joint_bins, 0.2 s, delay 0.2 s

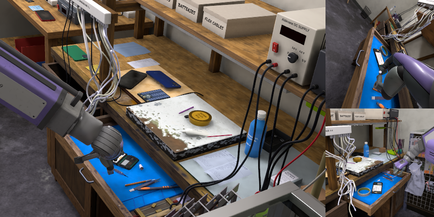R joints -11 58 35 50 -66 -134, 454 216 74, 19 19 -96, -43 90 10, 0, tips 18 38 104, 19 56 103, 7 32 70, -8 28 65, -16 30 56. Torso joints 698. Camera 773 -899 934, -14 87 -48, 97 21 10

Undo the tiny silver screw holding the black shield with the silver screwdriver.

124 131 131 124 128 160 0 128 128 128 128 128 128 128 128 128 128 128 128 128 128 128 128
